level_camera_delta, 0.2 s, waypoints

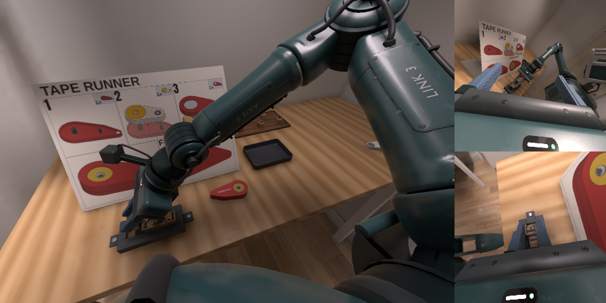R -200 330 163, -63 74 -23, -33 1 94, 23. L -421 65 43, 73 11 68, 65 -44 -62, 110. Base. Head -19 42. Camera 394, 0 67 75, 100 0 0

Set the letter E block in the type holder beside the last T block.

R500505500500500500492 B500500500
